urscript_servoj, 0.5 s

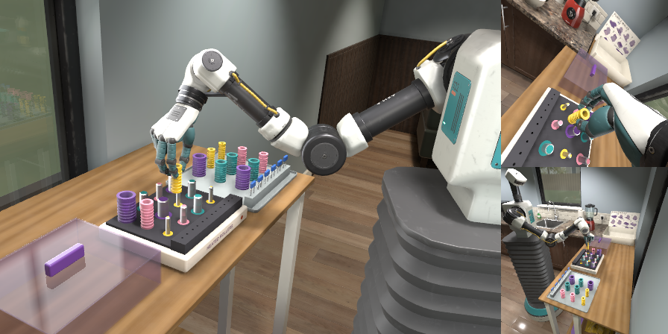R joints 47 -4 81 30 -106 -48, 584 -104 183, 0 0 -100, 43 90 0, 16, tips 15 31 124, 24 62 126, 6 62 125, -10 42 56, -22 41 51. Torso joints 459. Base. Camera 352 794 601, 7 -91 -40, -99 -11 7
servoj([0.8132, -0.0739, 1.4141, 0.5282, -1.8505, -0.8344])
rq_move(212)
set_thumb([0.015, 0.031, 0.124])
set_index([0.024, 0.062, 0.126])
set_middle([0.006, 0.062, 0.125])
set_ring([-0.010, 0.042, 0.056])
set_little([-0.022, 0.041, 0.051])
set_torso([0.459])
set_base([0.000, 0.000, 0.0000])

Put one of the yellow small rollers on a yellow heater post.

servoj([0.8218, -0.1772, 1.3026, 0.4475, -1.7807, -0.9067])
rq_move(251)
set_thumb([0.016, 0.042, 0.121])
set_index([0.023, 0.055, 0.124])
set_middle([0.006, 0.057, 0.123])
set_ring([-0.010, 0.042, 0.057])
set_little([-0.021, 0.041, 0.052])
set_base([0.000, 0.000, 0.0001])
